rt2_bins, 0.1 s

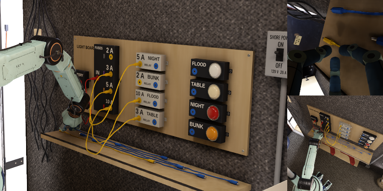R 509 541 41, 11 78 -62, -8 -62 -78, 14, tips 0 -15 146, 14 8 147, -13 7 147. Base. Camera -320 -1475 583, 52 84 -18, 85 -52 2

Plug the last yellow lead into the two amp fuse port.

0 129 134 125 128 128 128 228 128 128 128 128 128 128 128 128 128 128 128 128
